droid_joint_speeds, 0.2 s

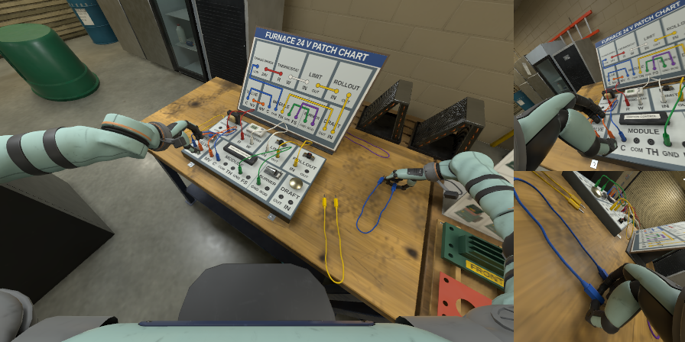R joints 30 64 -24 48 135 -84 -64, 459 -525 -2, 0 0 -100, 54 84 0, 3, tips 15 26 90, 16 46 90, 5 36 58. L joints 63 78 -60 131 59 -65 110, 481 174 208, 17 -35 -92, -98 -6 -16, 36, tips 13 -15 104, 20 -64 105, 6 -64 105. Torso joints 274. Base. Head 0 49. Camera 118 -1 572, 58 0 -81, 0 -100 0

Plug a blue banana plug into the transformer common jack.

[0.00, 0.00, 0.00, 0.00, 0.00, 0.00, 0.00, 1.00, 0.001, 0.013, -0.004, 0.001, -0.002, 0.006, 0.000, 0.000, -0.008, 0.00, 0.00, 0.00, 0.00, 0.00, 0.00, 0.00, 0.55, 0.000, 0.000, 0.000, 0.000, 0.000, 0.000, 0.000, 0.000, 0.000, 0.000, 0.000, 0.000, 0.00, 0.00, 0.00]
